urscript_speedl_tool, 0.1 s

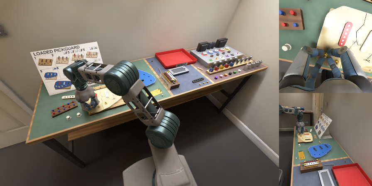R -306 603 463, 0 100 0, 99 0 -15, 20, tips 0 -20 157, 20 0 157, 0 19 157, -19 0 157. Base. Head -13 47. Camera 647, 0 73 69, 100 0 0

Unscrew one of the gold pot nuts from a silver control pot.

speedl(in_tool([0.000, 0.000, 0.000, 0.00, 0.00, 0.00]), a=5)
rq_move(222)
set_thumb([0.000, 0.000, 0.000])
set_index([-0.014, 0.000, 0.004])
set_middle([0.000, 0.000, 0.000])
set_ring([0.000, 0.000, 0.000])
set_base([0.000, 0.000, 0.00])
set_head([0.00, 0.00])
